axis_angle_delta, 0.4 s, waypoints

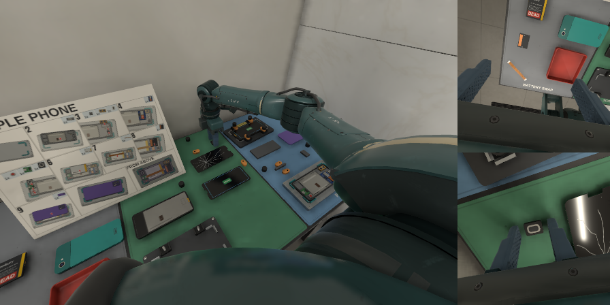R 591 -273 17, 0 -1 -100, -100 6 0, 37. L 356 326 273, 0 0 -100, 0 -100 0, 110. Base. Head -32 45. Camera 98 -43 483, 60 -37 -71, -53 -85 0

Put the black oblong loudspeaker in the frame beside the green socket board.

right position: 0.0 0.0 -0.2; rotation: 0.09 -0.50 0.86 0.1; gripper: 1.9
left position: 0.0 0.0 0.0
base: 0.0 0.0 0.0
head: 0.2 0.0
